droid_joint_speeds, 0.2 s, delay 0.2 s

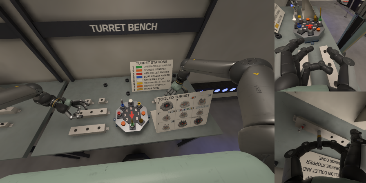R joints 93 39 -124 66 -60 17 0, 612 -367 106, -2 5 -100, -52 85 5, 8, tips 0 -15 128, 23 85 142, 0 11 130, -23 86 142. L joints 89 64 -120 77 -58 69 90, 447 329 198, -22 -86 -47, -97 26 -1, 36, tips 0 28 145, 23 -51 147, 0 -26 146, -23 22 97. Torso joints 851. Base. Head -5 50. Camera 134 -6 753, 64 -6 -77, -9 -100 0

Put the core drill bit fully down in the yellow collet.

[0.16, -0.21, 0.20, 0.17, -0.27, -0.01, 0.31, 1.00, 0.000, 0.000, 0.000, 0.000, -0.009, 0.003, 0.000, -0.003, -0.005, 0.000, -0.005, 0.002, 0.00, -0.02, -0.01, -0.02, 0.00, 0.02, -0.01, 0.71, 0.000, 0.000, 0.000, 0.000, 0.000, 0.000, 0.000, 0.000, 0.000, 0.000, 0.000, 0.000, -0.001, 0.000, 0.000, 0.00, 0.00, 0.00]
